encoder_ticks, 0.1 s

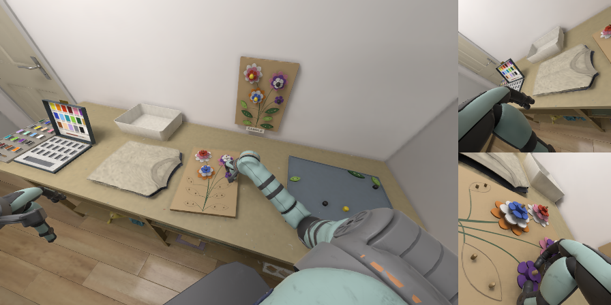R joints 13 25 -4 107 44 -88 40, 481 -289 21, 0 0 -100, 100 0 0, 14, tips 14 20 91, 14 56 92, 6 37 57. L joints 42 47 -16 136 105 -149 116, 419 206 253, 0 0 -100, -100 0 0, 81, tips 13 10 103, 18 -89 104, 3 -90 105. Torso joints 275. Base. Head -30 40. Camera 114 -42 606, 60 -38 -70, -50 -87 5
2191,2332,2002,3264,2544,1046,2506,14,14,20,91,14,56,92,6,37,57,2531,2586,1866,3600,3248,356,3363,81,13,10,103,18,-89,104,3,-90,105,275,0,0,2048,1707,2504

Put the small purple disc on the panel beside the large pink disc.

2191,2331,2002,3264,2544,1046,2506,16,14,20,91,14,59,92,6,37,56,2531,2586,1866,3600,3248,356,3363,81,13,10,103,18,-89,104,3,-90,105,275,0,0,2048,1708,2504
